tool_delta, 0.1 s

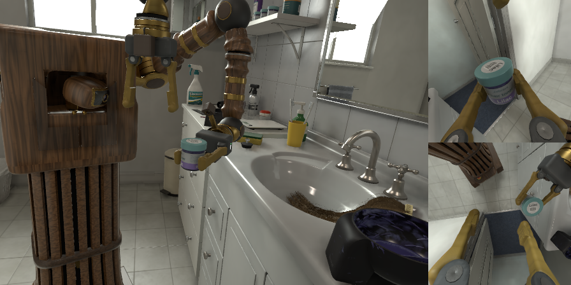R -118 84 547, 1 100 0, 99 -1 -16, 76. L -30 198 556, -44 14 -89, -90 0 44, 42. Camera 285, 2 27 96, 100 -9 0

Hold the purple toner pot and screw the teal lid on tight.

R489486490501500500500 L495428485498500501492
